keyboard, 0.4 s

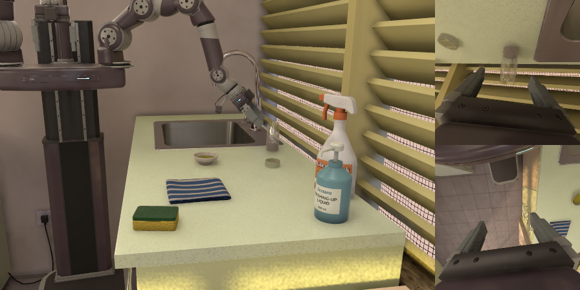R -498 27 1271, 0 100 0, 96 0 27, 94. L 157 288 1454, 67 73 -10, 16 -1 99, 94. Camera 1315, 0 26 97, 100 0 0

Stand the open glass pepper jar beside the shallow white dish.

L> d4 f3 w2 k1 q1
